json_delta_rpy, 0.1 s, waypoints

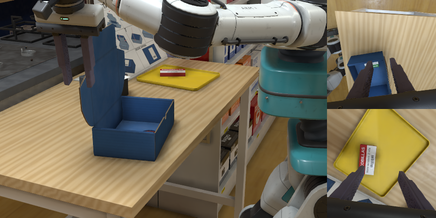R 456 -454 108, 0 1 -100, -17 98 1, 79. L 515 275 225, 3 -25 -97, 100 -1 4, 40. Base. Camera 136 1190 533, 19 -91 -36, -98 -21 -1

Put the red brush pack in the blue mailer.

{"right": {"position": {"x": -2.8, "y": -18.7, "z": -5.3}, "rotation": {"roll": -0.7, "pitch": -0.1, "yaw": -4.0}}, "left": {"position": {"x": -0.7, "y": -0.4, "z": 0.8}}, "base": {"forward": -0.3, "left": 0.0, "turn_left": 0.0}}
